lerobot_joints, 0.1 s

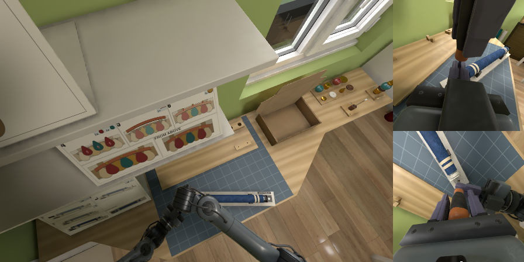R joints -7 7 -53 104 -19 -94 2, 212 39 169, 0 0 -100, -94 34 0, 44. L joints -25 24 -49 78 14 34 5, 210 42 101, 72 -66 -21, -67 -74 -1, 6. Torso joints 721. Base. Head 0 69. Camera 216 0 988, 36 0 -93, 0 -100 0
{"right_j1.pos": -6.8, "right_j2.pos": 7.1, "right_j3.pos": -53.2, "right_j4.pos": 103.6, "right_j5.pos": -18.9, "right_j6.pos": -94.1, "right_j7.pos": 2.2, "right_grip.pos": 46, "left_j1.pos": -24.8, "left_j2.pos": 23.8, "left_j3.pos": -48.9, "left_j4.pos": 77.6, "left_j5.pos": 13.6, "left_j6.pos": 34.0, "left_j7.pos": 5.3, "left_grip.pos": 6, "t1.pos": 721.0, "forward.pos": 0.0, "left.pos": 0.0, "turn_left.pos": 0.0, "pan.pos": 0.0, "tilt.pos": 68.8}

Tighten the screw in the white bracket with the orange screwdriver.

{"right_j1.pos": -7.3, "right_j2.pos": 5.6, "right_j3.pos": -49.9, "right_j4.pos": 102.7, "right_j5.pos": -30.7, "right_j6.pos": -94.3, "right_j7.pos": -16.4, "right_grip.pos": 46, "left_j1.pos": -24.8, "left_j2.pos": 23.8, "left_j3.pos": -48.9, "left_j4.pos": 77.6, "left_j5.pos": 13.6, "left_j6.pos": 34.0, "left_j7.pos": 5.3, "left_grip.pos": 8, "t1.pos": 720.9, "forward.pos": 0.0, "left.pos": 0.0, "turn_left.pos": 0.0, "pan.pos": -0.1, "tilt.pos": 68.7}
